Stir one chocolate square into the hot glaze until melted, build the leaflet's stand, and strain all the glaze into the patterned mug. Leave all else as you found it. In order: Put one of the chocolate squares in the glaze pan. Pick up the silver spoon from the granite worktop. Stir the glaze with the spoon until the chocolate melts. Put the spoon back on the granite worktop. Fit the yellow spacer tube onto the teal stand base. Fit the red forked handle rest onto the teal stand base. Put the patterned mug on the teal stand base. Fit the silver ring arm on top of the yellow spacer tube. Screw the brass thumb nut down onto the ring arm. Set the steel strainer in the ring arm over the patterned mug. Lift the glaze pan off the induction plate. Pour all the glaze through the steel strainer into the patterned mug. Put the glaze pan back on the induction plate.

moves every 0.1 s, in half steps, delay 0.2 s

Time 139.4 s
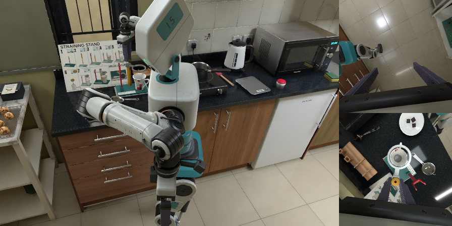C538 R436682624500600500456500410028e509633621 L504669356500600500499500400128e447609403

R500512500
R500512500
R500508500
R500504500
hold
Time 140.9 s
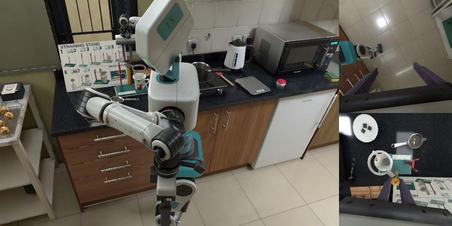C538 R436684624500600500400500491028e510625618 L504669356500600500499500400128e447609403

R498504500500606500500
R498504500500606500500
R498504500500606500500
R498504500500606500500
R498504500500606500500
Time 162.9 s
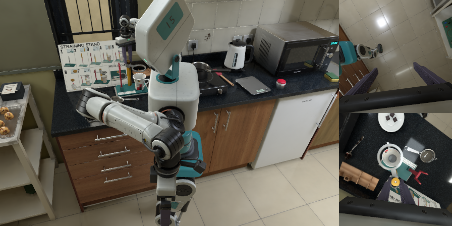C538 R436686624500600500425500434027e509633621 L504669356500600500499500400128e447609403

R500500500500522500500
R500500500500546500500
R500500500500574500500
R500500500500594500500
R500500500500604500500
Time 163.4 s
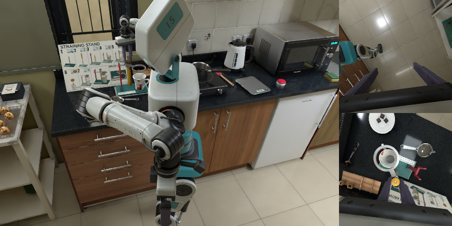C538 R436686624500600500411500454027e510632620 L504669356500600500499500400128e447609403

R500500500500606500500
R500500500500606500500
R498500500500606498500
R498500500500606498500
R498500500500606500500e500464484
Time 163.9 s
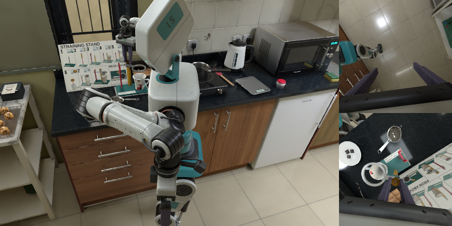C538 R436686624500600500418500557027e510624618 L504669356500600500499500400128e447609403

R498500500500606500500
R498500500500606500500
R496500501500606500500
R496500501500606500500
R496500503502606502500
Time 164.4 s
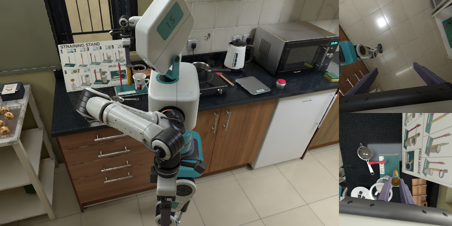C538 R436686624501600500505500600027e510615613 L504669356500600500499500400128e447609403

R496500503502606502500
R496500503502606500500
R496500503502606500500
R496500503502606500500
R499500504502606500500
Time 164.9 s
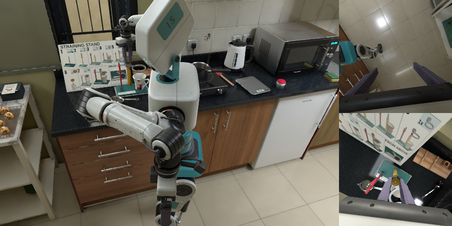C538 R436686624500600499582500558027e508608609 L504669356500600500499500400128e447609403

R499500504502606500500e489478479
R499500504502606500500e495496495
R499500504500606500500e498502500
R499500504500606500500e498498498
R499500504500606498500e496496499
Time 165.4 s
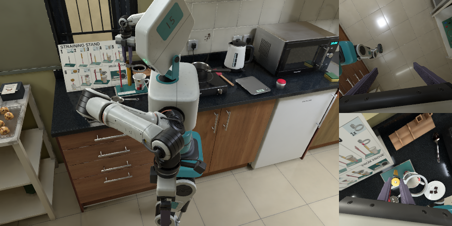C538 R436686624500600500592500462027e506602603 L504669356500600500499500400128e447609403

R501500504500602498500
R500500502500584500500
R500500502500560500500e490486483
R500500502500532498500
hold
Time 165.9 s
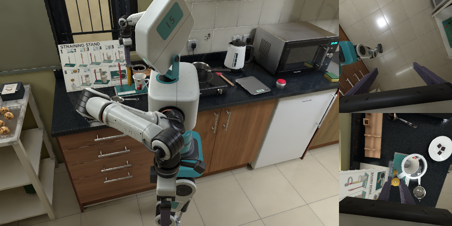C538 R436686624499600500528500404027e504598600 L504669356500600500499500400128e447609403

hold
R500500502500498500513
hold
hold
R500500502500500500500
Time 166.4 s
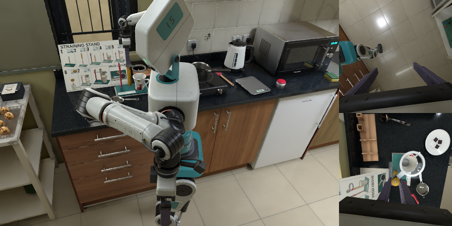C538 R436686624500600500520500402027e503598599 L504669356500600500499500400128e447609403

hold
hold
R500500500500496500500
R500500500500476500500
R500500500500454500500
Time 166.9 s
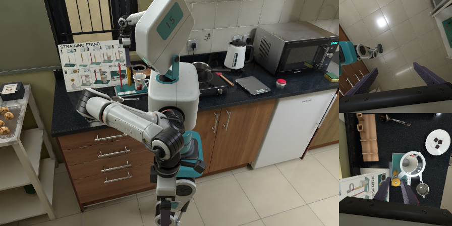C538 R436686625500600500520500402040e503598599 L504669356500600500499500400128e447609403

R500500500500426500500
R500500500500404500500
R500500500500396500500
R502502500500396500500
R500500500500394500500
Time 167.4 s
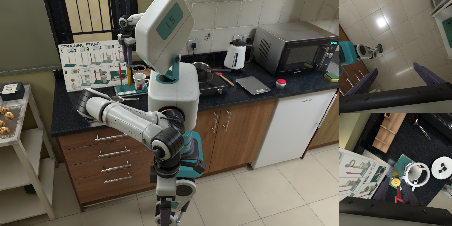C538 R436686625500600500581500441040e507604606 L504669356500600500499500400128e447609403

R500500500500394500500
R500500500500396500500
R500500500500394500500
R500500500500394500500
R500500500500394500500
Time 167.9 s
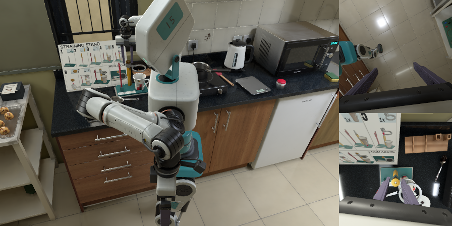C538 R436686624500600500596500527040e510612611 L504669356500600500499500400128e447609403

R500502500500394500500
R500502500500394500500
R500500500500396500500
R500500500500396500500
R500500500500394500500
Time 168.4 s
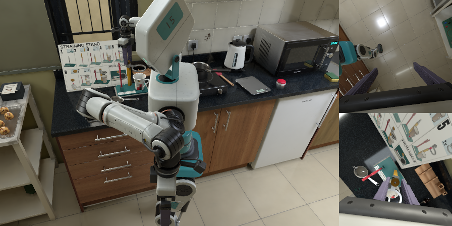C538 R436686624500600500529500596040e510621616 L504669356500600500499500400128e447609403

R500500500500394500500
R500500500500394500500
R500500500500394500500
R500500500500394500500
R500500500500394500500
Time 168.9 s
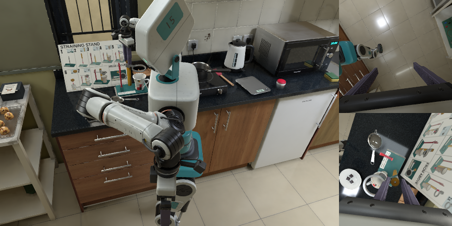C538 R436686624500600500434500575040e510629619 L504669356500600500499500400128e447609403

R500500500500394498500e500500500
R500502500500394498500
R500500500500394500500e500500500
R500500498500398500500e506492497
R500500500500418500500
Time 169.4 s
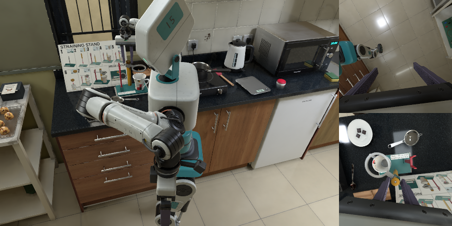C538 R436686624500600500401500485040e509632621 L504669356500600500499500400128e447609403

R500500500500440500500
R500500500500468500500
R500500500500490500500
hold
hold
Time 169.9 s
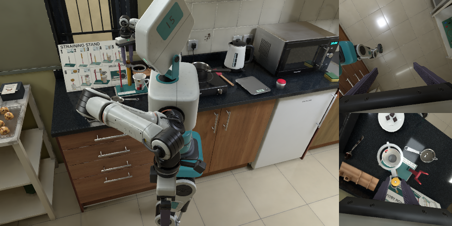C538 R436686624500600500425500434040e509633621 L504669356500600500499500400128e447609403

R500500500500500500460
hold
hold
hold
hold
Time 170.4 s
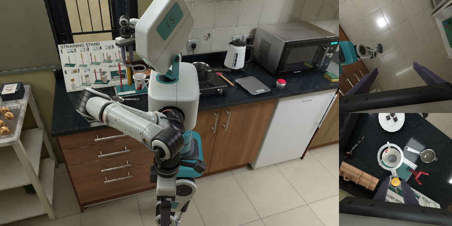C538 R436686624500600500425500433040e509633621 L504669356500600500499500400128e447609403

hold
R500500500500512500500
R500500500500532500500
R500500500500558500500
R500500500500582500500
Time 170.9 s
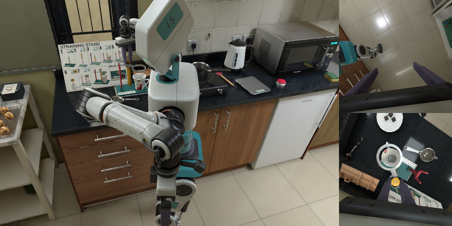C538 R436686624500600500421500439029e509633621 L504669356500600500499500400128e447609403

R500500500500596500500e505472491
R500500500500600500500
R500500500500600500500
R498500500500600500500
R498500500500600500500
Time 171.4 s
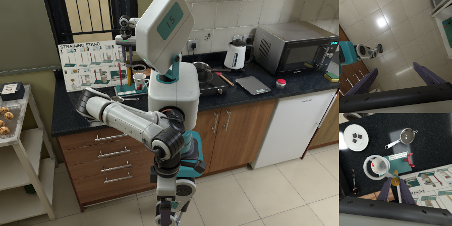C538 R436686624500600500401500516029e510627619 L504669356500600500499500400128e447609403

R498500500500600500500
R498500500500600500500
R498500500500600500500
R496500501500600500500
R496500501500600500500
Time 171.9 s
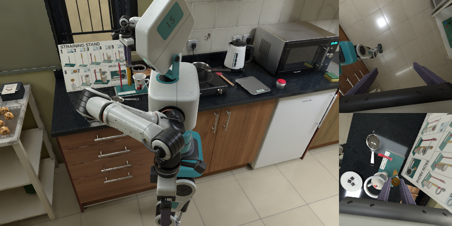C538 R436686624500600500456500590029e511620616 L504669356500600500499500400128e447609403

R496500501500600500500e491462477
R496500503500602500500
R496500503500602500500
R496500503500600500500
R496500503500600500500
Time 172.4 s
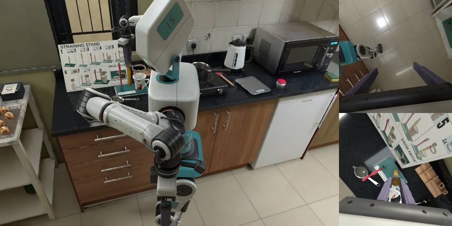C538 R436686624500600500548500588029e510611611 L504669355500600500499500400128e447609403

R496500503500600500500
R496500503500600500500e487474478
R499500504500600500500e490484485
R499500504500600500500e495494495
R499500504500602500500e498500500
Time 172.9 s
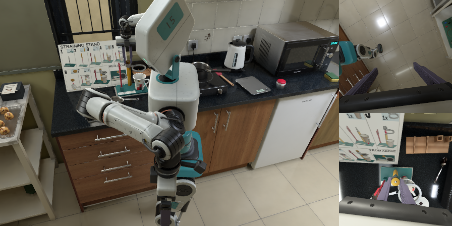C538 R436686624500600500600500502029e506602603 L504669356500600500499500400128e447609403

R499500504500592500500e498502502
R499500504500572500500e498500500
R498500500500548500500e498500500
hold
R498500500500506500500
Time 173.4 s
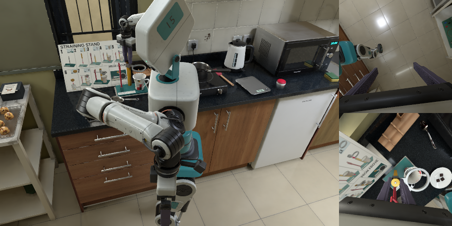C538 R436686624500600500579500439029e506602604 L504669356500600500499500400128e447609403

hold
hold
R498500500500502500512
hold
hold
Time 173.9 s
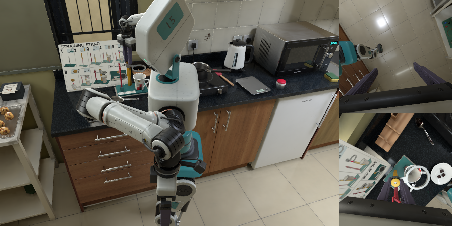C538 R436686624500600500576500435028e506602604 L504669356500600500499500400128e447609403

hold
hold
hold
hold
hold
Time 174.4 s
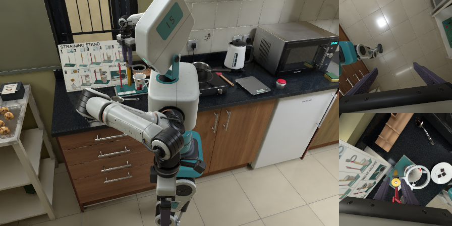C538 R436686624500600500575500434040e506602603 L504669356500600500499500400128e447609403

R500488500
R500474498
R501460490498506502500e516498498
R502458475499512504500e525502502
R506488455497514505500e529504504
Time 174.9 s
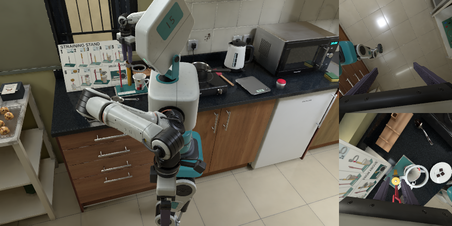C538 R436682624500600500575500434040e506601603 L504669356500600500499500400128e447609403

R509524434497516505500e529512508
R509550424496516503500e523510507
R509564422496514503500e510502501
R509570422496514503500
R509572422497514505500
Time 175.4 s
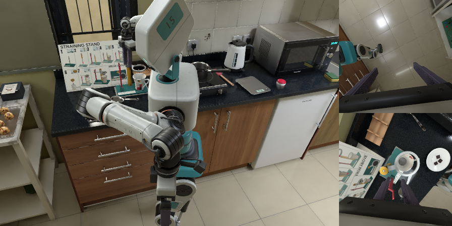C538 R437686608496600498565501424040e513602604 L504669356500600500499500400128e447609403

R509574424497512505500
R507576426497512505500
R507578436495514505500
R504576447495516505500
R503560465496512503500
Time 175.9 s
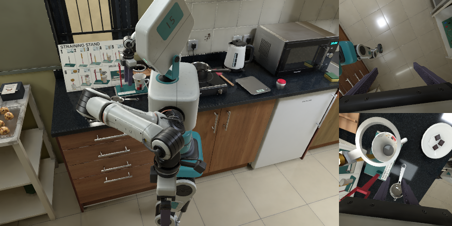C538 R440707588492600496554501416040e509600602 L504669356500600500499500400128e447609403

R501538482496508503500
R501518494
hold
R500500500500500500500
hold
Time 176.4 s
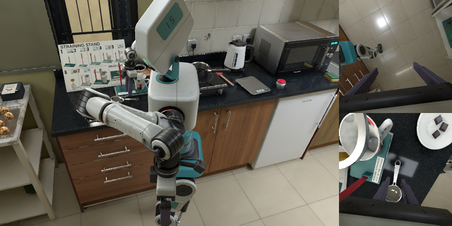C538 R441718581489599494547500412040e500599601 L504669356500600500499500400128e447609403

hold
hold
R498508500500502500494e482490488
R496520499e465486481
R496536499500502500500e448488475
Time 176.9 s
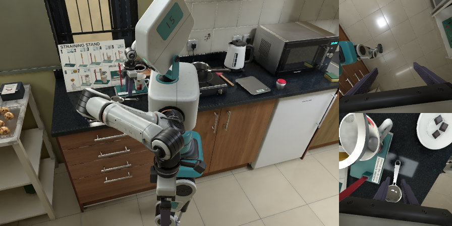C538 R440719581489599494547500412040e500599601 L504669356500600500499500400128e447609403

R498548498e435494471
R498548500500502500500e435500473
R498538500e447504479
R500524500e466504489
R500514500e483502494
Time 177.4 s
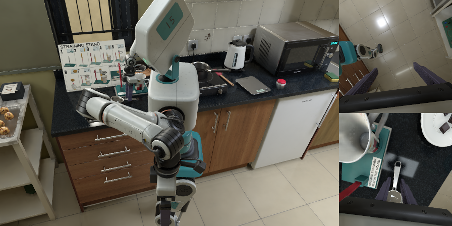C538 R440730581490599494545500411034e482598593 L504669356500600500499500400128e447609403

Re493502497
hold
hold
R500500500500500500492
hold
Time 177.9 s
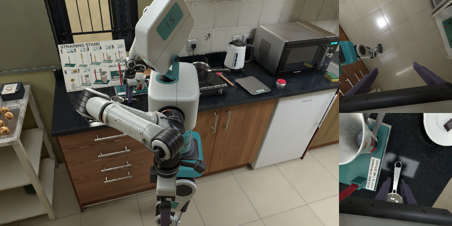C538 R440732581489599494545500411034e480598592 L504669356500600500499500400128e447609403

hold
hold
R500500500500500500492
hold
R500500500500500500492
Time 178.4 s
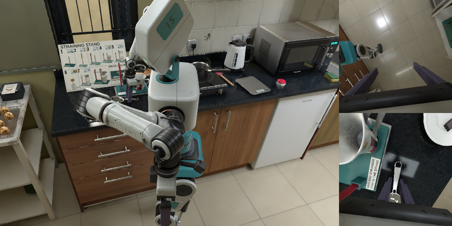C538 R439732581489599494545500411018e480598592 L504669356500600500499500400128e447609403

hold
hold
hold
R502500500500500500493
hold
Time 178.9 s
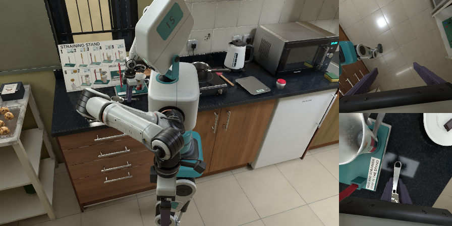C538 R439732581489599494545500411017e480598592 L504669356500600500499500400128e447609403

R500500500
hold
hold
R500488500
R500472498500496500500
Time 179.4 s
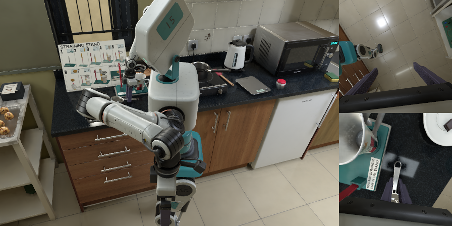C538 R440732581489599494545500411017e480598592 L504669356500600500499500400128e447609403

R501452496502484502500
R501438496505470503500
R503434493505452503500e586506534
R505436491507438503500e588524548
R505438491508430503500e574528540
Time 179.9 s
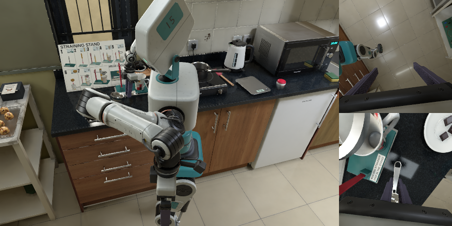C538 R440720580488599495559503420017e491595594 L504669356500600500499500400128e447609403

R503438493508428503500e567540541
R501438494509428505500e556542536
R502438498509428505500
R503436504508428503500
R501434506508428503500
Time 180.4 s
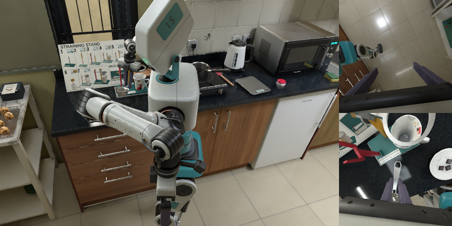C538 R441701578488599495598511482017e514605606 L504669356500600500499500400128e447609403

R499436508509428505500
R498438512509428505500
R496442517508428503500
R497450521510428503500
R496458527511428505500
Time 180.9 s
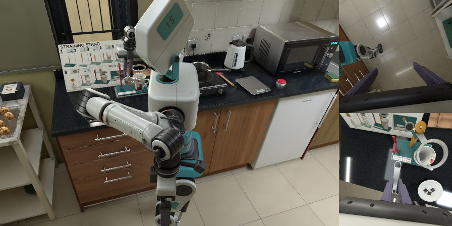C538 R441685580487599495589514543017e519611609 L504669356500600500499500400128e447609403

R495466533509428505500
R492474540509428505500
R490482546511428505500e494526515
R490488554511428505500e494526513
R489494560511428505500e492532515
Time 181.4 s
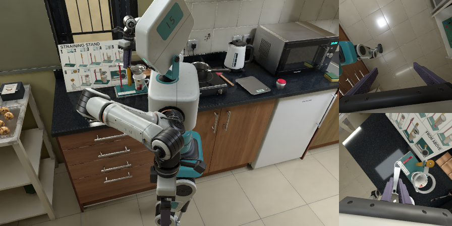C538 R439675589487599495541511591017e519620615 L504669356500600500499500400128e447609403

R489500564511430505500e490536516
R489506562510436503500e490534514
R491508548508452503500
R494506531506470501500
R498502516504484501500
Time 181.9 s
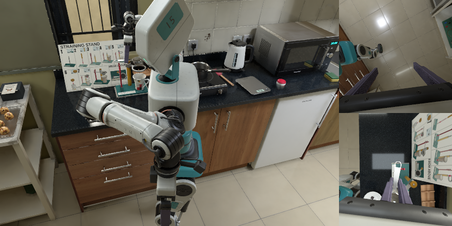C538 R436675606486599494479503598017e517629619 L504669356500600500499500400128e447609403

hold
hold
hold
hold
R500506500
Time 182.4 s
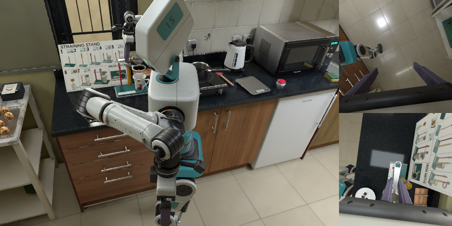C538 R436675609486599495469500595017e516631620 L504669356500600500499500400128e447609403

R500516500500502500500
R500532498
R500542500
R500548500
R500546500
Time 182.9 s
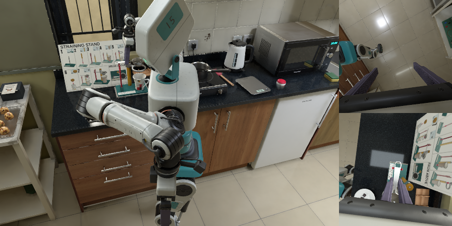C538 R436680608486599496470500595017e517632620 L504669356500600500499500400128e447609403

R500538500
R500528500
R500516500
R500508500500500500518
R500504500
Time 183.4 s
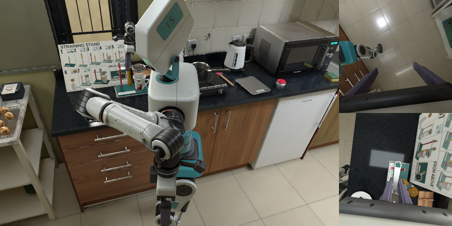C538 R436691608486599495469500595017e519633620 L504669356500600500499500400128e447609403

hold
hold
hold
hold
hold
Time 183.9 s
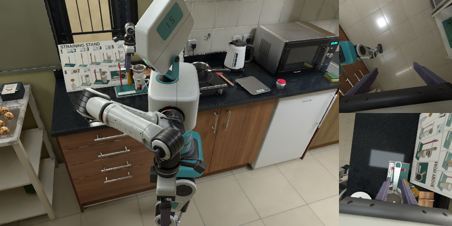C538 R436692608486599495469500595035e519633620 L504669356500600500499500400128e447609403

hold
R500490500
R500478500
R500462500
R500446500
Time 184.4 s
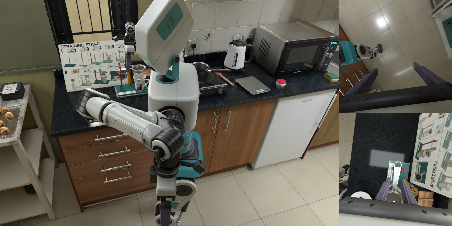C538 R436690609486599496469500595035e519633620 L504669356500600500499500400128e447609403

R500436500
R500436500
R500450500
R500466498e495480495
R500484500e501482494
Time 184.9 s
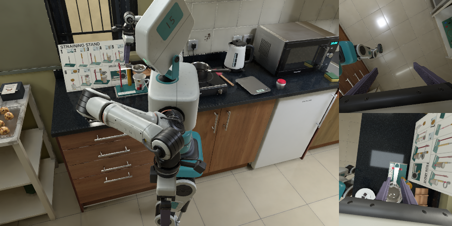C538 R436674608486599495470500595035e516631620 L504669356500600500499500400128e447609403

R500496500
R500500500
hold
hold
B499500494
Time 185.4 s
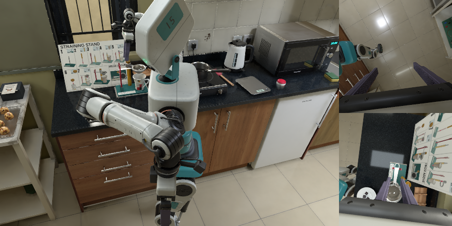C538 R436671608486599495469500595035e516629619 L504669356500600500499500400128e447609403

B497500484
B496500473
R502500502 L500500502 B494500463
L498500500 B492500453
R502500502 B490501445
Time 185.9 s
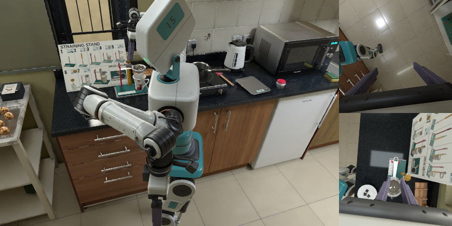C538 R447671614486599497477500597035e528629619 L496669357500600500491500400128e442609409

R502500502500502500500 B489501438
R502500500 L500500500 B489501431
B488501427
B488501424
L500500500 B487501423
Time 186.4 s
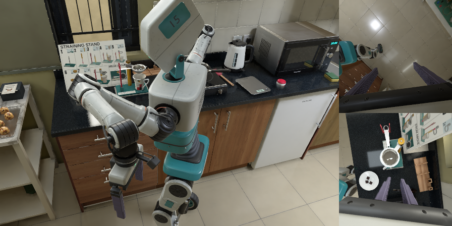C538 R487672627485599500502500600035e566629612 L471669366500600500467500406128e432610430

B487501423
B487501425
B488500428
B489500433
B490501440
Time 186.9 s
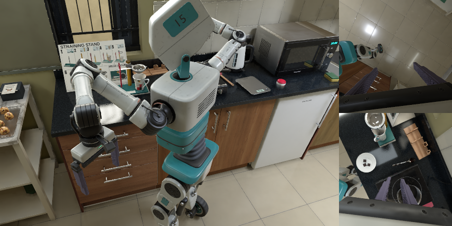C538 R536671630486599504531500595035e608629592 L446669384500600500441500419128e426610456

B492501448
B493500457
R498500500 L500500500 B495500466
L502500500 B496500477
R498500500 B498500488
